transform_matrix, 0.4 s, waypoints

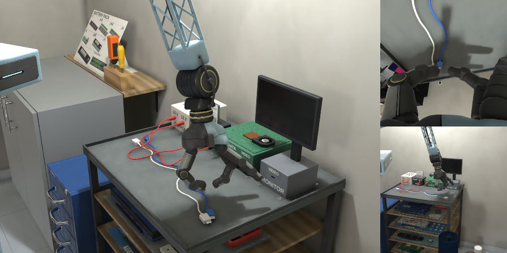R 554 398 62, 22 -14 -97, 69 73 5, 17, tips 0 -21 157, 30 123 158, 0 19 160, -30 125 157. Base. Camera 1010 -476 676, -46 79 -41, 86 51 0
matrix: -0.694 0.686 0.219 0.554 0.672 0.726 -0.142 0.398 -0.257 0.048 -0.965 0.062; gripper: 0.017; thumb: 0.000 -0.021 0.157; index: 0.030 0.123 0.158; middle: 0.000 0.019 0.160; ring: -0.030 0.125 0.157
base: 0.000 0.000 0.000

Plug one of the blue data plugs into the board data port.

matrix: -0.468 0.884 0.014 0.539 0.884 0.468 0.008 0.413 0.001 0.016 -1.000 0.006; index: 0.030 0.126 0.156; ring: -0.030 0.124 0.156
